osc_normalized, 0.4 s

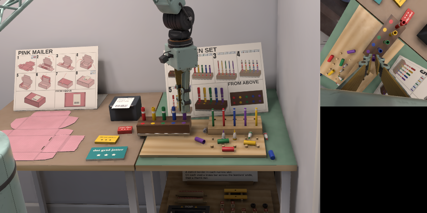R 747 -462 895, 0 1 -100, 87 49 0, 13. Base. Camera -761 -641 1519, 91 16 -38, 14 -99 -9

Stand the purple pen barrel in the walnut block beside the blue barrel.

[-0.001, 0.001, -0.022, 0.000, 0.000, 0.000, 1.00, 0.000, 0.000, 0.000]
